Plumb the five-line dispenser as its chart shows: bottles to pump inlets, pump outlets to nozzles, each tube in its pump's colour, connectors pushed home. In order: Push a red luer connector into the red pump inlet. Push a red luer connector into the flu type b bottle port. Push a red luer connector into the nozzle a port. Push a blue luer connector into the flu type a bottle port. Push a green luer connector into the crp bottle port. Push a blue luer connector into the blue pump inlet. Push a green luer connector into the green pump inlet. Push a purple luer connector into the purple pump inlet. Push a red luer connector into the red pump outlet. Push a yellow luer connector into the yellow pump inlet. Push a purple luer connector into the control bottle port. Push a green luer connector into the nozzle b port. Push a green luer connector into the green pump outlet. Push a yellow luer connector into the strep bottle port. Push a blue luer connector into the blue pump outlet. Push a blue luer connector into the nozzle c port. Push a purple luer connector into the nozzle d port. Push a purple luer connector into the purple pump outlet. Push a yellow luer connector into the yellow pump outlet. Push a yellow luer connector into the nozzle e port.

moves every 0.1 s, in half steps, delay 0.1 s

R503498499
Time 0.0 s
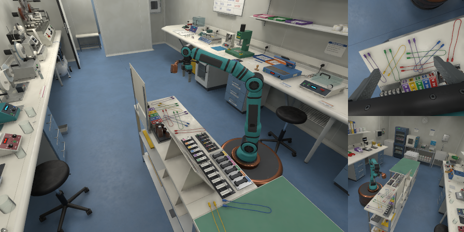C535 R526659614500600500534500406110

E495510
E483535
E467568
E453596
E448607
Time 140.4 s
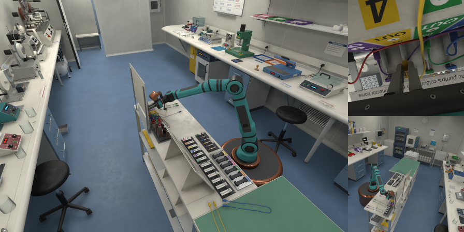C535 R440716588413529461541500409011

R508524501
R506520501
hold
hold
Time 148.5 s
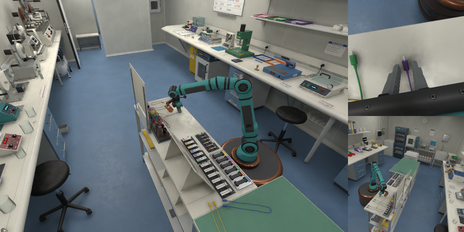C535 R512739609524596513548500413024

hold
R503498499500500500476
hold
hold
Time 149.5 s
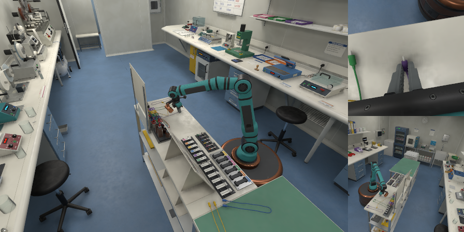C535 R512739609524596513549500413010

R484404466489502519500
R469404437481504538500
R454412409473506554500
R444422390467506564500
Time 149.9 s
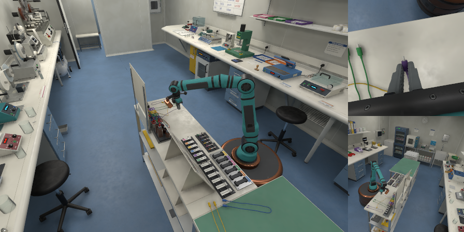C535 R509726604513599507548500412010

R440428379462506571500
R438432377462506573500
R438434376462506575500
R438442379462506575500
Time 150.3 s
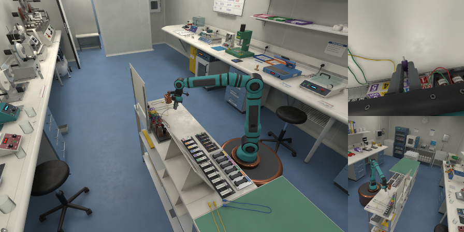C535 R500715586477597489545500411010

R438450382462506577500
R437460387463506577500
R437470395464504576500
R445482410468504569500
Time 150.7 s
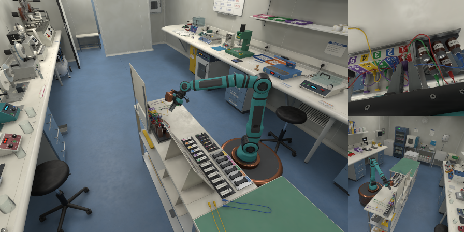C535 R490708568442576472543500410010

R452492427474504561500
R461498438477504553500
R462504443480502548500
R465508447479502545500
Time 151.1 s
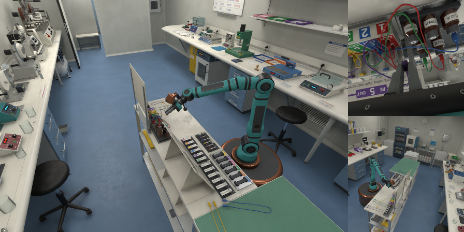C535 R482706556421549464542500409010

R464510449480500544500
R469510453481502542500
R472508459483502538500
R480504471487502529500
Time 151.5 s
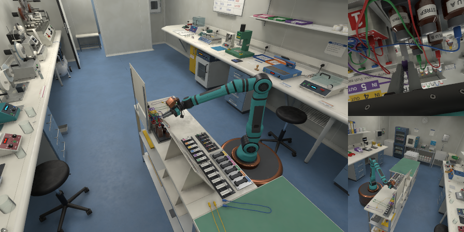C535 R476708548412526460541500409010

R488502483
hold
hold
hold
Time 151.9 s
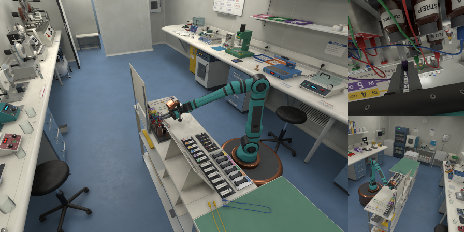C535 R474709545410516460541500409010

hold
R506504501
R510512502
R512522503499500502500
R511526505
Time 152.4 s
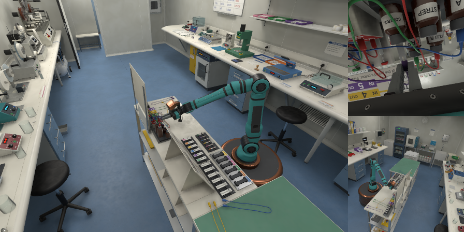C535 R474710545410515460541500409010

R507524503
R505520502
hold
hold
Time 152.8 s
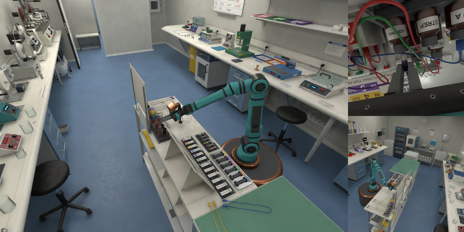C535 R475714546410515460541500409010

hold
hold
R501502498
R502508496
R502514496
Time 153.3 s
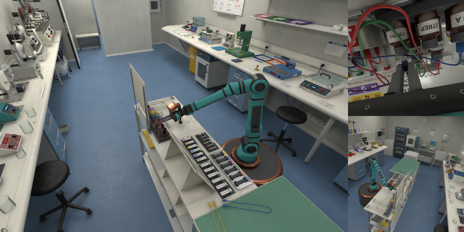C535 R475715546410515460541500409010

R503518499
R503522499
R503524499
R503522499
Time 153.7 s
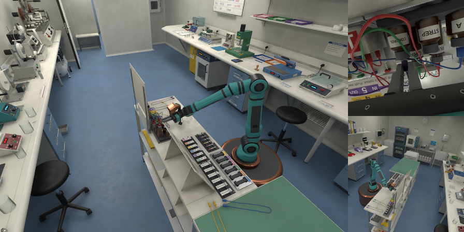C535 R475717546409513460541500409010

hold
R503504499
R503498499
R503496499
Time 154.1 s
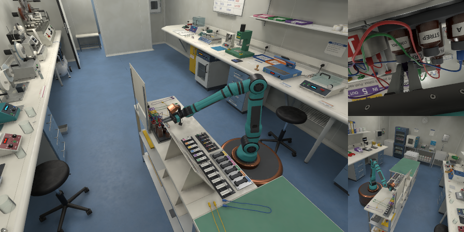C535 R475718546409513460541500409010

hold
hold
hold
R503496499500500500510
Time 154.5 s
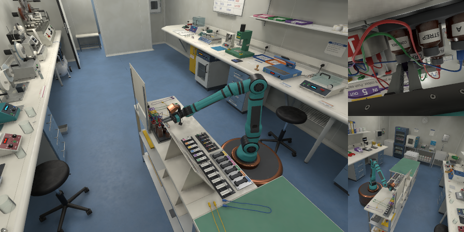C535 R475718546410515460541500409010

hold
hold
hold
R512488503
R530476511
